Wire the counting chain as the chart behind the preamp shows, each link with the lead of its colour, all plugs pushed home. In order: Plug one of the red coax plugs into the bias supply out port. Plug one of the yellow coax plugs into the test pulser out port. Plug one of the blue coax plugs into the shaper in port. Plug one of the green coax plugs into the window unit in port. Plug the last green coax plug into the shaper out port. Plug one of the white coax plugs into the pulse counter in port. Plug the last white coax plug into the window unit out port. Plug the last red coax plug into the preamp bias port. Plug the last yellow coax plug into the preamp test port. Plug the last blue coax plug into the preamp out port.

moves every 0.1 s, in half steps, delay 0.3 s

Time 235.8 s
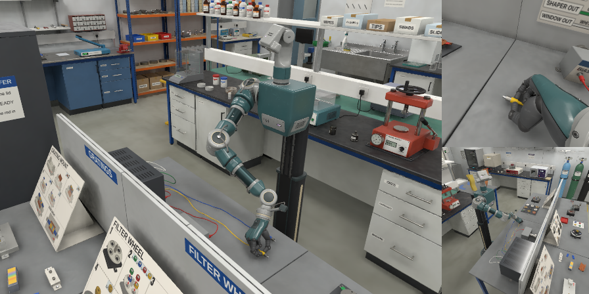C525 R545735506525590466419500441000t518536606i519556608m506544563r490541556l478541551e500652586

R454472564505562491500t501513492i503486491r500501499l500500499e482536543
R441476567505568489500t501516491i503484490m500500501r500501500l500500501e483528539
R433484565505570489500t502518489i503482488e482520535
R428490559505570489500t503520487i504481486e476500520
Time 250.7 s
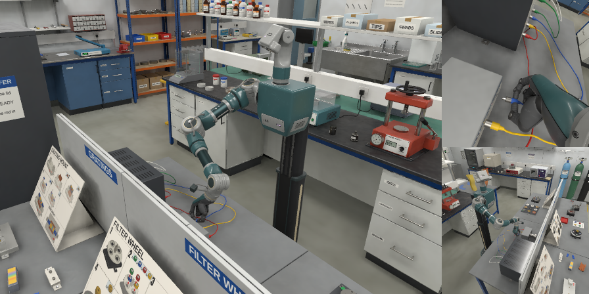C525 R480729546493593465445526580000t518535606i522555607m506545563r490544556l478542551e472648613

Ri502491494
hold
hold
R501496496
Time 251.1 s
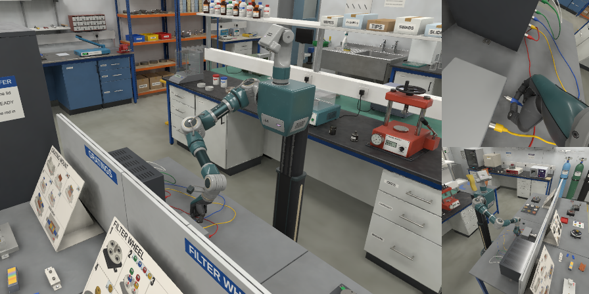C525 R479729545495594467446525580000t519535606i519555607m506545563r490544556l478542551e472647612

R500496492
R498496491
R498498493
R496498493500504500500
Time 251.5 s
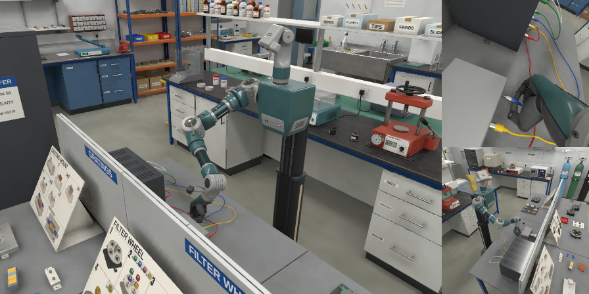C525 R479729545495594467446525580000t519535606i519556607m506545563r490544556l478542551e472647612

R494498492500506500500
R494498492500506500500t502512494i502489493
R492500492500506500500t503514493i503486491
R490500489499506502500t504516491i503484488
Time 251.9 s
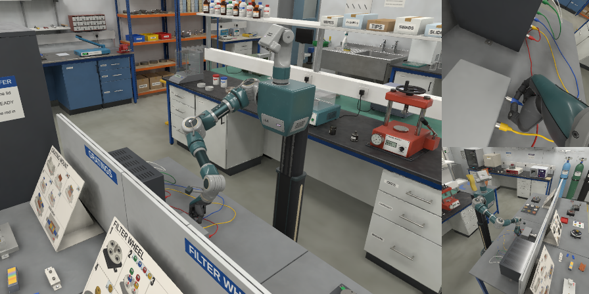C525 R478728543494594467447525581000t519535606i519556607m506545563r490544556l478542551e473647611

R491496487499504502500t504518490i501480485
R490498489500504500500t505520488i504480485
R488498491500504500500t505522487i505478484
R486496490499504502500
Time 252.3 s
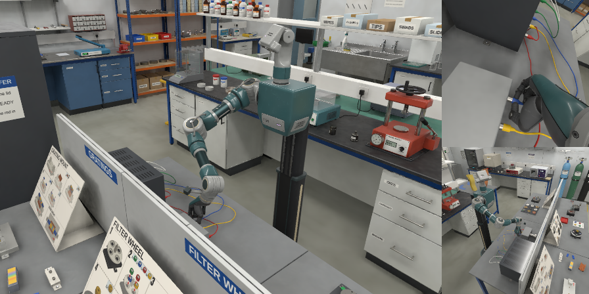C525 R477728542493594467450525583000t517536605i519556607m506545563r490544556l478542551e474648609

R485496488
R485498488t504522485
R483498487
hold
